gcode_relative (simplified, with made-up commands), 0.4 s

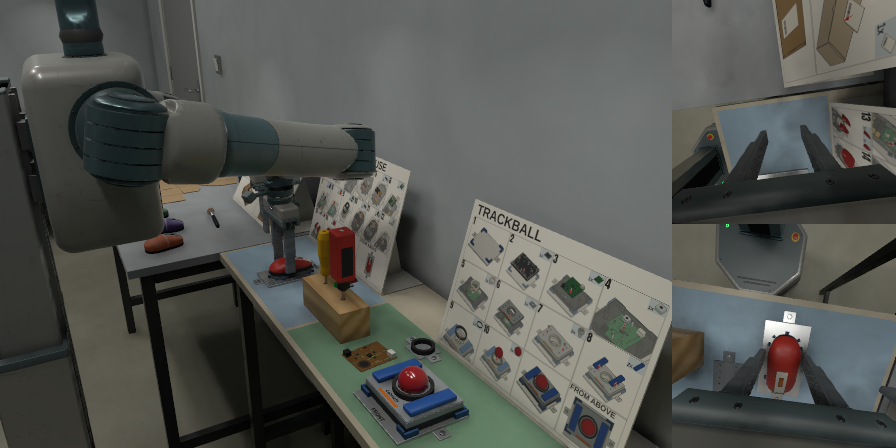R 451 214 38, 0 0 -100, 0 100 0, 68. L 502 381 72, 0 0 -100, 100 0 0, 60. Base. Camera -13 -1050 656, 41 84 -36, 89 -45 -3

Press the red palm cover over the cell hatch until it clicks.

T1 G91 G1 X-9.0 Y-11.0 Z45.5
